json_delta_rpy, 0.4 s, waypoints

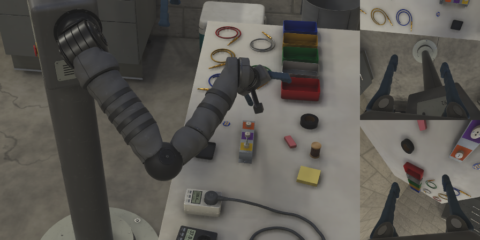R 589 -240 146, 61 41 -67, -78 19 -59, 124. L 340 -17 346, 0 0 -100, -51 -86 0, 124. Camera -94 -1564 1250, 22 74 -64, 95 -30 -1

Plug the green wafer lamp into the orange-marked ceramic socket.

{"right": {"position": {"x": -50.1, "y": -28.9, "z": -25.1}, "rotation": {"roll": -21.2, "pitch": 14.1, "yaw": 22.0}}, "left": {"rotation": {"roll": -0.1, "pitch": 0.0, "yaw": 0.0}}}
